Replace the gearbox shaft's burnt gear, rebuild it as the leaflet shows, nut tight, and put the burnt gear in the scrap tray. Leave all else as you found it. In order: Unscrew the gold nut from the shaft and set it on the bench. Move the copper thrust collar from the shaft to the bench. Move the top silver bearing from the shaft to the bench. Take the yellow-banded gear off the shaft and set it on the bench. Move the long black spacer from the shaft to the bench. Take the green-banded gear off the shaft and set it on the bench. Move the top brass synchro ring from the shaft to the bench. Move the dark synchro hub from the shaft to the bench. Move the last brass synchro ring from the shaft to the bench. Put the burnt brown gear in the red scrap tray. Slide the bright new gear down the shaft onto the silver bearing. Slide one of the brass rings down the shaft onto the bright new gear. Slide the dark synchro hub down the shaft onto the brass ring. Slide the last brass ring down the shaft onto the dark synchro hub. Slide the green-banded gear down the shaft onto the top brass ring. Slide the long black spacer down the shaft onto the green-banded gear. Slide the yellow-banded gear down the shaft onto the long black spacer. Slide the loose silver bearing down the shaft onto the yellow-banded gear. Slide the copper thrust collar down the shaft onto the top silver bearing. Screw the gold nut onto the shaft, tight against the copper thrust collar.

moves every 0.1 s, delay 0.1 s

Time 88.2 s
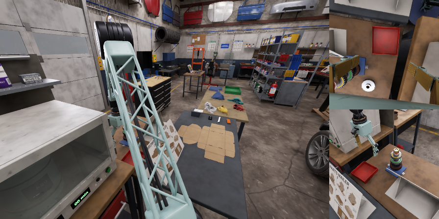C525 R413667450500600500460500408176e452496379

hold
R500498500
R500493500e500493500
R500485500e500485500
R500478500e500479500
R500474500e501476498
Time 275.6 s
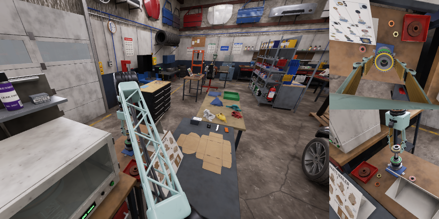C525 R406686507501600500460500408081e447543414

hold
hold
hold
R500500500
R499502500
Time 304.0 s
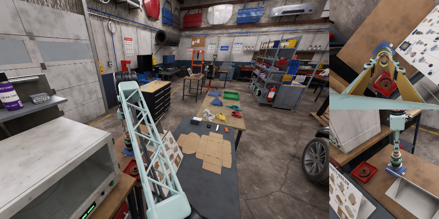C525 R406686507500600500598500520035e447542414

R500501501
R500503501
R500504501
R500504500
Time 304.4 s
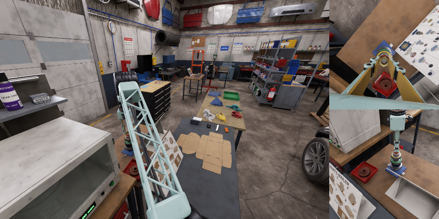C525 R406687507500600500598500520035e447543414

hold
hold
R500501500501516500500
R500501500501533500500
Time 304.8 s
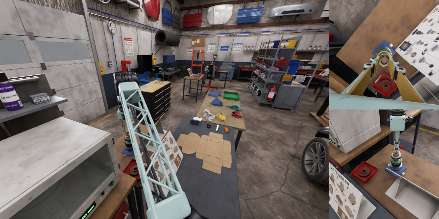C525 R406687507500600500598500518035e447543414

R500501500500541500500
R500501500500542500500
R499501500501542500500
R499501500500542500500
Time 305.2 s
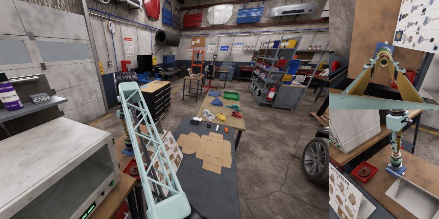C525 R406687507500600500592500460035e447543414

R499501500500542500500
R499501501501542500500
R499501501500542500500
R499501501500542500500
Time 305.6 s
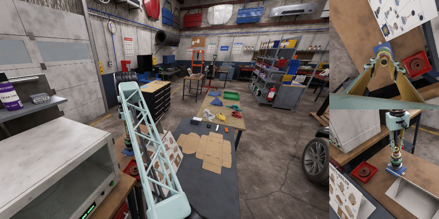C525 R406687507500600500551500414035e447543414

R499501501501542500500
R498501501500541500500
R498501501500541500500
R498501501500542500500
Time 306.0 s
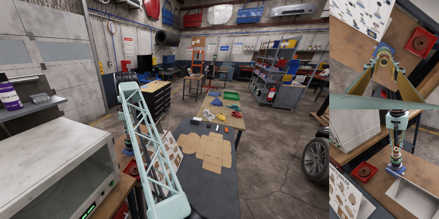C525 R406687507500600500492500400035e447543414

R498501502500542500500
R498501502500542500500
R498501502500542500500
R498501502500542500500
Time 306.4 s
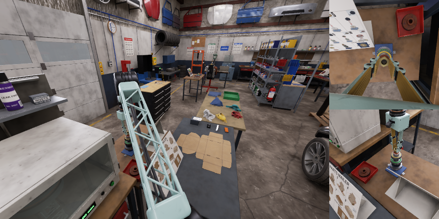C525 R406687507500600500436500424035e447543414

R499501502500541500500
R499501502500541500500
R499501502500542500500
R499501502500542500500
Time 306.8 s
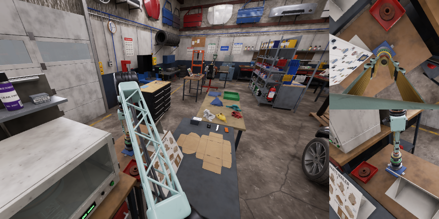C525 R406687507500600500403500474035e447543414

R499501503500542500500
R499501503500542500500
R499501503500542500500
R500501502500541500500
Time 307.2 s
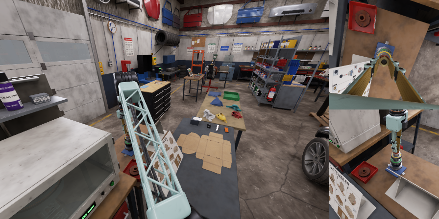C525 R406687507500600500407500536035e447543414

R500501502500541500500
R500501502500542500500
R500501502500542500500
R500501502500542500500
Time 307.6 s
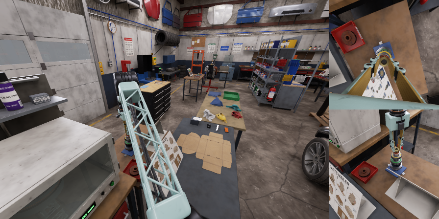C525 R406687507500600500445500583035e447543414

R500501502500542500500
R501501502500541500500
R501501502500541500500
R501501502500542500500
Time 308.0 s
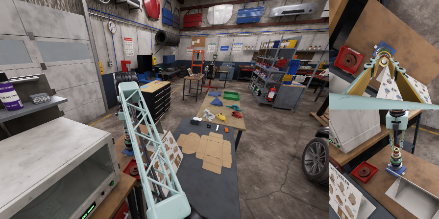C525 R406687507500600500503500600035e447543414

R501501501500542500500
R501501501500542500500
R501501501500541500500
R500502501500538500516
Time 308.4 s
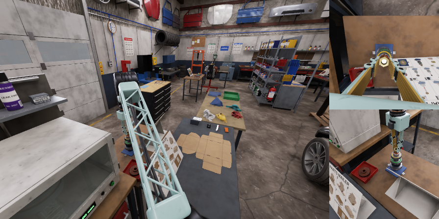C525 R406687507500600500560500580035e447543414

R500502501500524500500
R500502501500509500500
hold
hold
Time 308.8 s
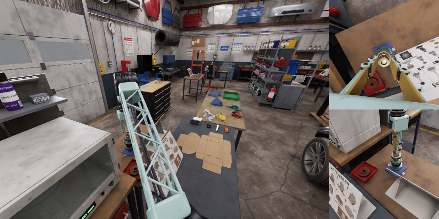C525 R406688507500600500581500559051e447544414

hold
hold
hold
R500499500500483500500
R500499500500466500500
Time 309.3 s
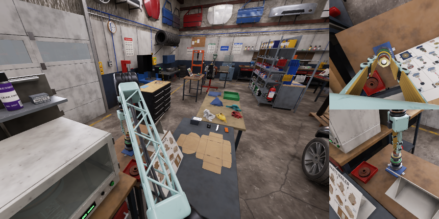C525 R406688507500600500579500561051e447544414

R500500500500459500500
R500500500500458500500
R500500500500458500500
R501500499500458500500
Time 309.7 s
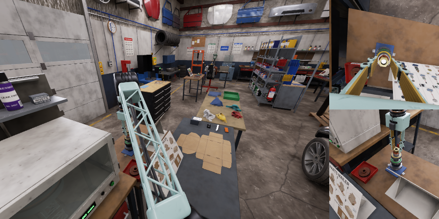C525 R406688507500600500531500595051e447544414

R501500499500458500500
R500500500500458500500
R500499500500459500500
R500500500500459500500
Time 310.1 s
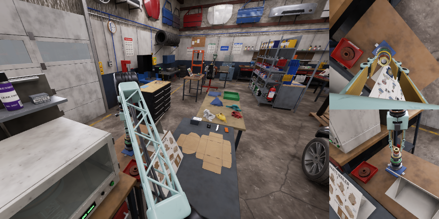C525 R406688507500600500469500595051e447543414

R500500500500458500500
R500500500500458500500
R500500500500458500500
R500500500500459500500
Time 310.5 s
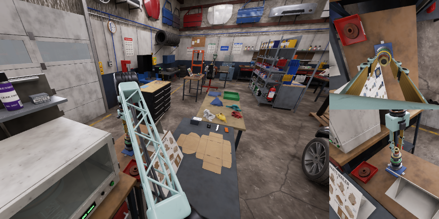C525 R406688507500600500420500560051e447543414

R500500500500459500500
R500500500500458500500
R500500500500458500500
R500500500500458500500
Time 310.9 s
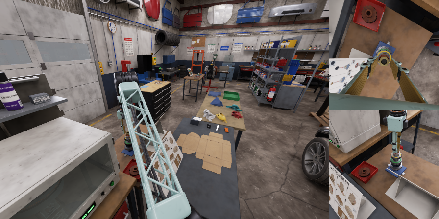C525 R406687507500600500400500502051e447543414

R500500500500458500500
R500499500500459500500
R500500500500459500500
R500500500500458500500
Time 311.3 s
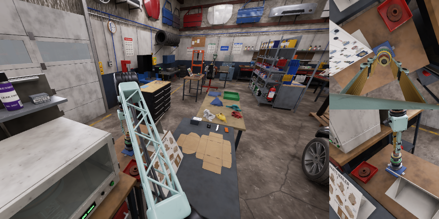C525 R406687507500600500417500444051e447543414

R500500500500458500500
R500500500501459500500
R500500500501458500500
R500500500500458500500
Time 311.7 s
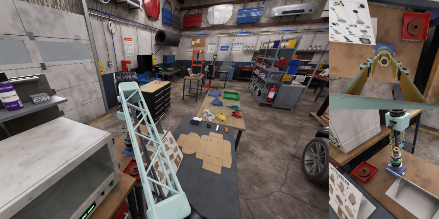C525 R406688507500600500465500406051e447543414

R500500500500459500500
R500500500500459500500
R500499500500458500500
R500499500500458500500
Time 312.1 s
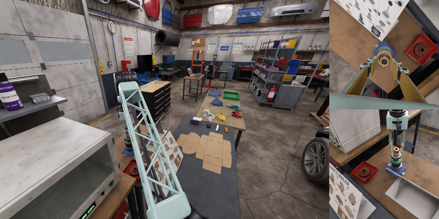C525 R406687507500600500526500403051e447543414

R500500500500458500500
R500500500500458500500
R500500500500459500500
R500500500500463500500
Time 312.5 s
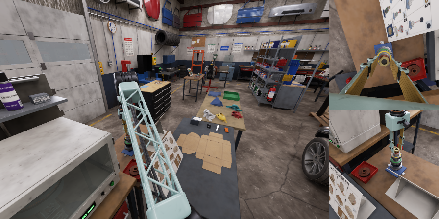C525 R406687507500600500577500437051e447543414

R500500500500478500500
R500500500500492500500
hold
R500500500500501500472
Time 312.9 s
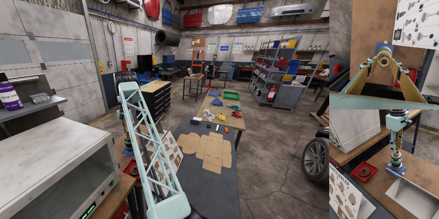C525 R406687507500600500592500460051e447543414

hold
hold
hold
hold
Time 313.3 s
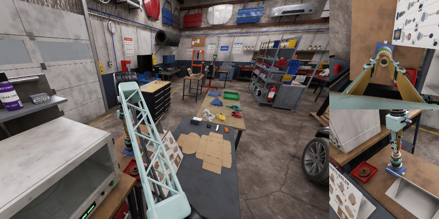C525 R406687507500600500592500460035e447543414

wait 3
R500500500501517500500
R500500500501534500500
R500500500500541500500
R500500500500541500500
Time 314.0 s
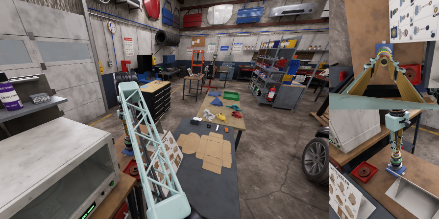C525 R406687507500600500579500439035e447543414

R500500500500542500500
R500500500500542500500
R500500500500542500500
R500500500500542500500
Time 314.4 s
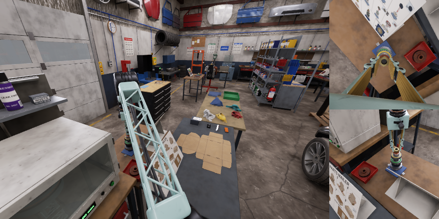C525 R406687507500600500529500404035e447543414

R500500500500542500500
R500500500500542500500
R500500500500542500500
R500500500500541500500
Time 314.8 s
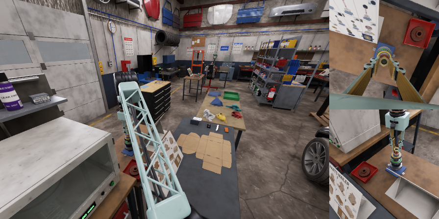C525 R406687507500600500468500405035e447543414

R500500501500541500500
R500500501500542500500
R500500501500542500500
R500500500500542500500
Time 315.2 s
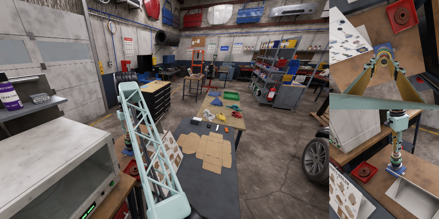C525 R406687507500600500419500441035e447543414

R500500500500542500500
R500500501500542500500
R500500501500542500500
R500500501500542500500
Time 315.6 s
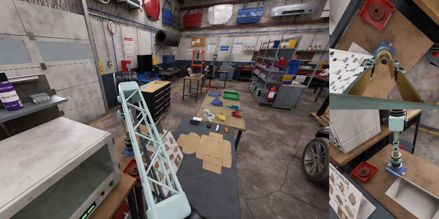C525 R406687507500600500400500499035e447543414

R500500501500542500500
R500500501500541500500
R500500501500541500500
R500500501500542500500
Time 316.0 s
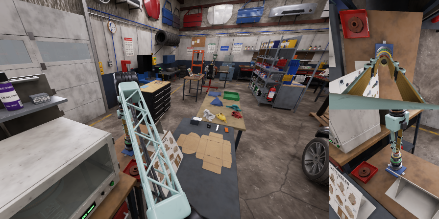C525 R406688507500600500418500557035e447543414

R500500501500542500500
R500500501500542500500
R500500501500542500500
R500500500500542500500
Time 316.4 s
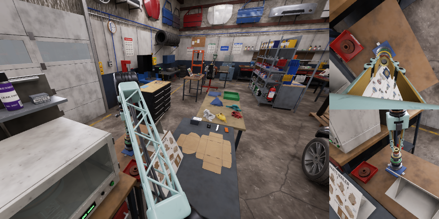C525 R406688507500600500466500594035e447543414

R500500501500542500500
R500500501500542500500
R500500501500542500500
R500500500500541500500
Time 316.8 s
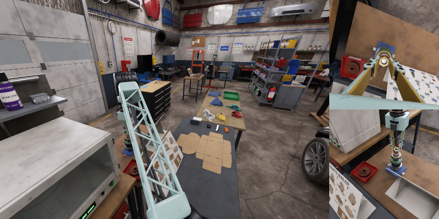C525 R406688507500600500527500596035e447543414

R500500500500541500500
R500500500500537500516
R500500500500523500500
hold
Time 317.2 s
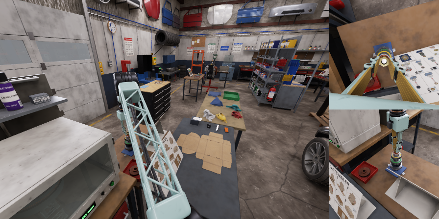C525 R406688507500600500576500565035e447543414

hold
hold
hold
hold
hold
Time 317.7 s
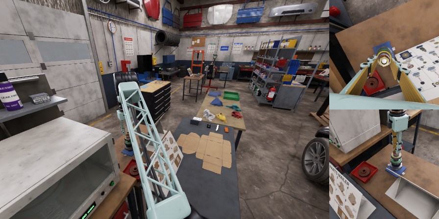C525 R406688507500600500581500559051e447543414

R500500500500483500500
R500500501500466500500
R500500500500459500500
R500500500500458500500
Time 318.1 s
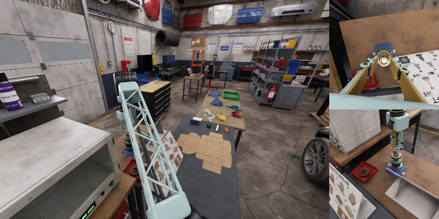C525 R406688507500600500558500581051e447543414

R500500500500458500500
R500500500500458500500
R500500500500458500500
R500500500500458500500
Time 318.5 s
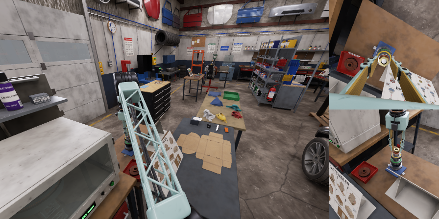C525 R406688507500600500500500600051e447543414

R500500500500458500500
R500500500500459500500
R500500500500459500500
R500500500500458500500
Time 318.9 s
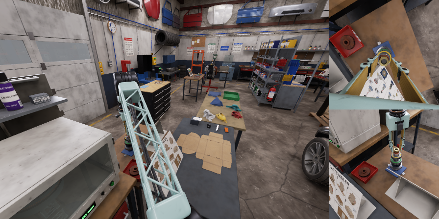C525 R406688507500600500442500582051e447543414

R500500500500458500500
R500500500500458500500
R500500500500459500500
R500500500500459500500
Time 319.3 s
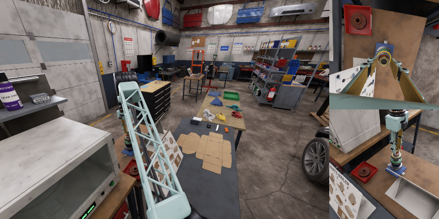C525 R406688507500600500405500533051e447543414

R501500500500458500500
R501500500500458500500
R500500500500458499500
R499500500500458499500
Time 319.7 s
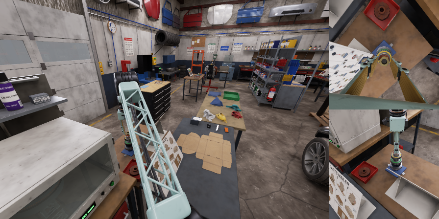C525 R406688507500600500404500472051e447543414

R499500500500459500500
R500500500500459500500
R501500500500458500500
R500500500500458500500
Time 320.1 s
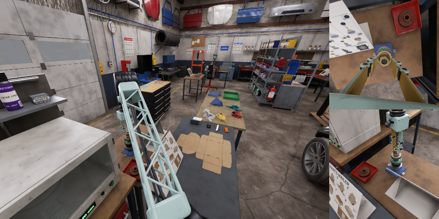C525 R406688507500600500438500421051e447543414

R500500500500459500500
R500500500500459500500
R500500500500458500500
R500500500500458500500
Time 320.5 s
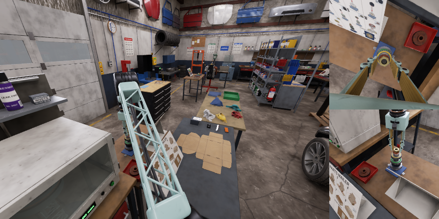C525 R406688507500600500495500400051e447543414

R500500500500458500500
R500500500500458500500
R500500500500459500500
R500500500500459500500
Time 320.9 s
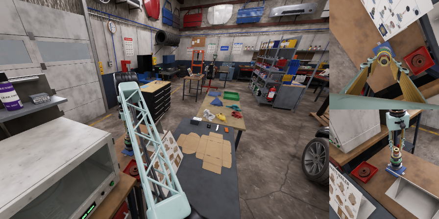C525 R406688507500600500554500416051e447543414

R500500500500459500500
R500500500500463500500
R500500500500477500500
hold
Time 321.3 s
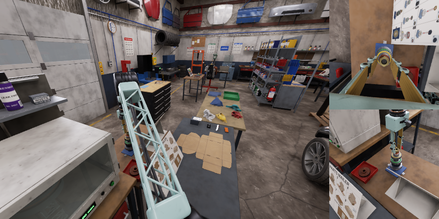C525 R406688507500600500591500457051e447543414

hold
R500500500500501500472
hold
R500500500500500500500
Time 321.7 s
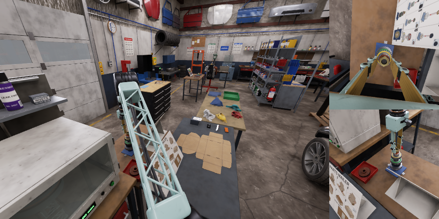C525 R406688507500600500591500460051e447543414

hold
hold
hold
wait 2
R500500500500517500500
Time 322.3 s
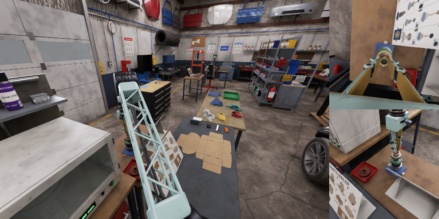C525 R406688507500600500592500460035e447543414

R500500500500534500500
R500500500500541500500
R500500500500542500500
R500500500500542500500
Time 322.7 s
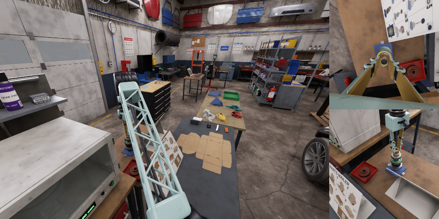C525 R406688507500600500569500428035e447543414

R500500500500542500500
R500500500500542500500
R500500500500542500500
R500500500500541500500
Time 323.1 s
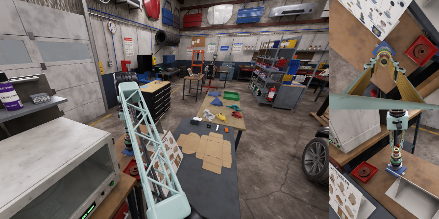C525 R406688507500600500514500401035e447543414

R500500500500541500500
R500500500500542500500
R500500500500542500500
R500500500500542500500
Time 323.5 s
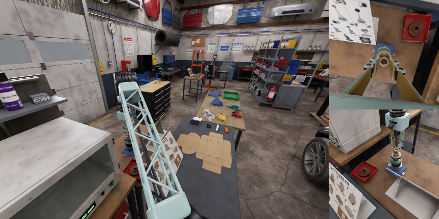C525 R406688507500600500454500411035e447543414

R500500501500542500500
R500500501500542500500
R500500500500542500500
R500500500500542500500
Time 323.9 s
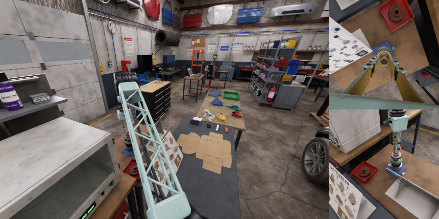C525 R406688507500600500411500454035e447543414

R500500500500541500500
R500500501500541500500
R500500501500542500500
R500500501500542500500
